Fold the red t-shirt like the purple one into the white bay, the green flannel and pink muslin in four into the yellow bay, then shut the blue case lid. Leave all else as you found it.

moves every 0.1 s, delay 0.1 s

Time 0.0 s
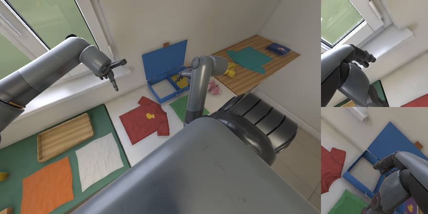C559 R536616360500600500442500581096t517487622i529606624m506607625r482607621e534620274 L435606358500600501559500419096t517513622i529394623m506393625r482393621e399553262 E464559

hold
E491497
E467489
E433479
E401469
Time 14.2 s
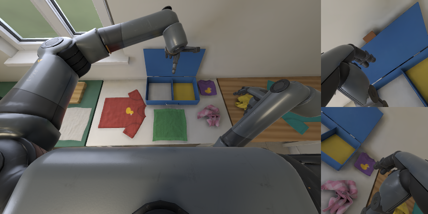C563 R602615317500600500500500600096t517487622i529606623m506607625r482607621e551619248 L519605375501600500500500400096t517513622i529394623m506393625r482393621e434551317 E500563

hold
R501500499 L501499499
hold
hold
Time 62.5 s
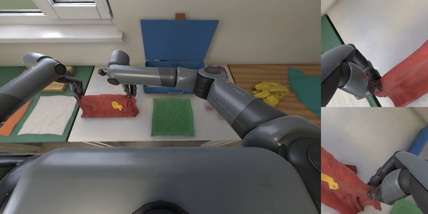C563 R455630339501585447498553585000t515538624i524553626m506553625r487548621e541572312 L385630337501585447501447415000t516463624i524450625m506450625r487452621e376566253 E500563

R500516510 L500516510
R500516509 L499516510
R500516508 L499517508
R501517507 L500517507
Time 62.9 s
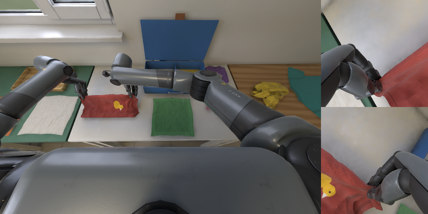C563 R455637344501585447498553585000t515538624i524553626m506553625r487548621e538573311 L385637342502585447501447415000t516463624i524450625m506450625r487452621e378571258 E500563

R501517506 L501517506
R500517505 L500517505
R500514504 L500514503
R500510502 L500510502
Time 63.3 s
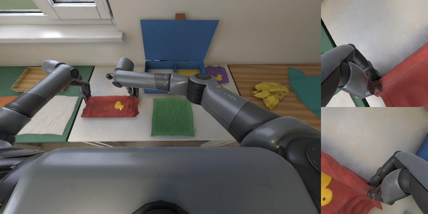C563 R455645347501585447498553585000t515538624i524553626m506553625r487548621e535575309 L385645345501585447501447415000t516463624i524450625m506450625r487452621e380575261 E500563

R501505501
L500501500
hold
hold
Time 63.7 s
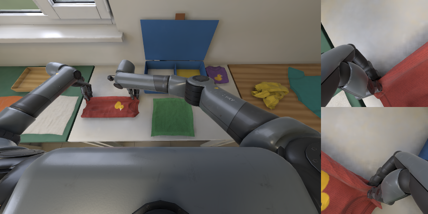C563 R455648347501585447498553585000t515538624i524553626m506553625r487548621e534576308 L385648346501585447501447415000t516463624i524450625m506450625r487452621e381577262 E500563

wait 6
R500499500t505530486i499483492m500492495r500502500 Lt504471487i499517492m500508495r500498500
Rt503510495i500500499m500505499r499511501 L500499500t502490495i500498500m500493499r499489501
R500498500t501486499i502516500m500517500r498522502 Lt501513500i502480501m500481501r498478502
Rt501476500i502523499m500522500r498522500 L500498501t500522500i502476500m500471501r498477500
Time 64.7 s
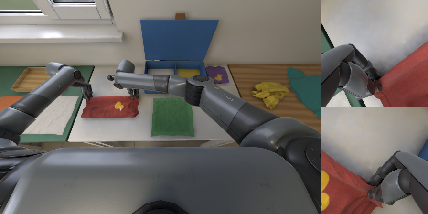C563 R455648347501585447498553585000t516538624i524554626m506555625r487551621e534576308 L385648346501585447501447415000t516463624i524448625m506449625r487449621e381577262 E500563

R500499501t501474500i502523498m500518499 Lt500526501i502478499m500478500
R500499501t500486500i501514499m500511499r499508498 L500499501t500514500i501487499r499492499
Rt500496500i500505500m500504500r499507499 L500499501t500504499m500498498r499494499
R500498500 Lt500499500i500499500m500500499
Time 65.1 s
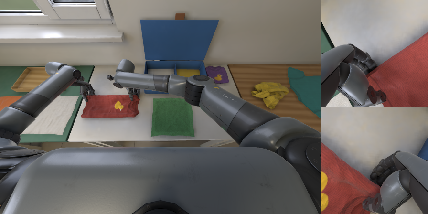C563 R455647348501585447498553585045t517515623i526577624m506576624r485572621e534576308 L385647346501585447501447415045t517485624i526424625m506422625r485427621e381576262 E500563

R500498501t500501500i500499500 L500498500
Ri500499500
R500499500 L500498501
R500498500
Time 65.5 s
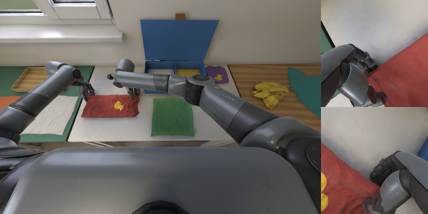C563 R455647348501585447498553585045t517516623i526578625m506578625r485578621e534576308 L385647346501585447501447415045t517484624i526423625m506422624r485423621e381576263 E500563

R500498501 L500499501
hold
L501499500
hold
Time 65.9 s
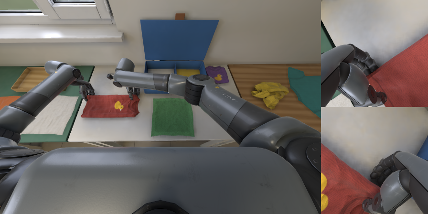C563 R454646348501585447498553585045t517516623i526577625m506578625r485578621e534575309 L385646347501585447501447415045t517484624i526423625m506422624r485423621e381576263 E500563

L500499500
hold
R500499501 L500498501
R500493503 L500493503
R500485505 L500486505
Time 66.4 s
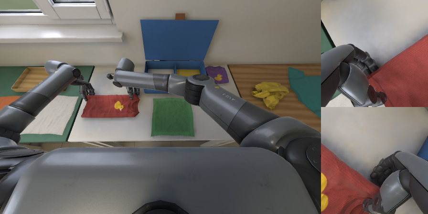C563 R454646348501585447498553585045t517516623i526577625m506578625r485578621e534575309 L385646347501585447501447415045t517484624i526423625m506422624r485423621e381576263 E500563

R501479506e502488506 L500479507
R501477506501499501500e505487508 L500476507501502500500
R500480503504494502500 L501479504505507499500
R500484500507489503500 L501484500508511497500
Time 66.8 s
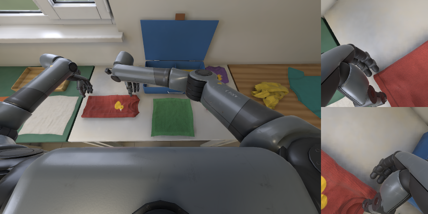C563 R455638351501585448497552585045t517516623i526577625m506578625r485578621e535571311 L385638349501585448500448415045t517484624i526423625m506422624r485423621e381573265 E500563

R501485497509487504500 L501485498509512496500
R502486495509487504500 L501486498509513496500
R502488495509487504500 L501487498509513496500
R502490494509487504500 L501489498509513496500
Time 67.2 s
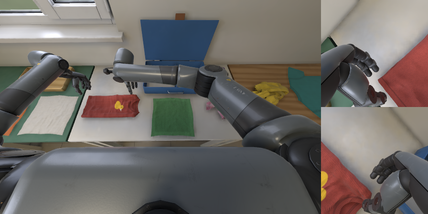C563 R455631351505591460479540589045t517516623i526577625m506578625r485578621e543570314 L385631350496591459482460410045t517484624i526423625m506422624r485423621e378570259 E500563

R503490493508487504500 L500490498509513497500e495491486
R504490491508487503500 L500490497509513497500
R505491489509487504500 L501491496509513496500
R505493487509487504500 L501493495509513496500
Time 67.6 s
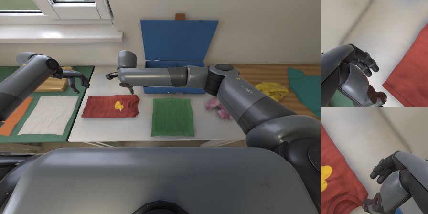C563 R456627348506596474459527587045t517516623i526577625m506578625r485578621e552570314 L385627349494596474462474411045t517484624i526423625m506422624r485423621e376567252 E500563

R506495486508487504500 L500493495509513496500
R506495484508487504500 L501495495509513496500
R506496481509487504500 L501497494508513496500
R507498479508487503500 L501497493508512497500
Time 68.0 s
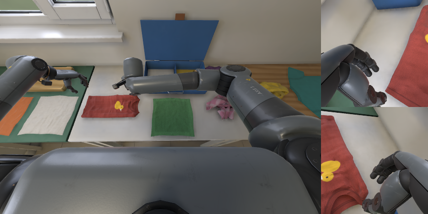C563 R459624342504599488441512580045t517516623i526577625m506578625r485578621e562571314 L385624348496599489444489418045t517484624i526423625m506422624r485423621e375567246 E500563

R506499482506489502500 L500498493507510497500
R504500486505493502500 L500499495505507498500
R502500492 L500500498502504499500
R500500498500499501500
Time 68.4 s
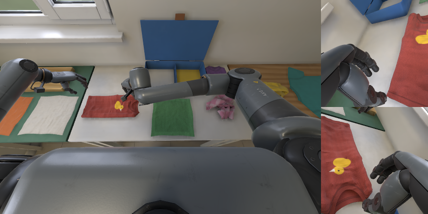C563 R461623335500600500429500570045t517516623i526577625m506578625r485578621e569572312 L385623345500600500431500427045t517484624i526423625m506422624r485423621e376569242 E500563

L500501500500500500500
R501500500
hold
R499500499500499499500t500497500i500503500m500503500r500503500 L501499500t500502500i500498500m500498500r500497500
